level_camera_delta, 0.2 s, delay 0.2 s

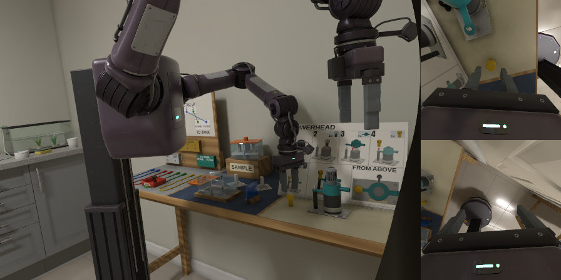R 265 66 525, 0 100 0, -11 0 -99, 110. L 249 339 970, 0 100 0, -86 0 -51, 40. Base. Camera 412, -1 15 99, 100 10 0

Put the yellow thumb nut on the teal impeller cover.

R500500500 L501530498499500499497 B500500500
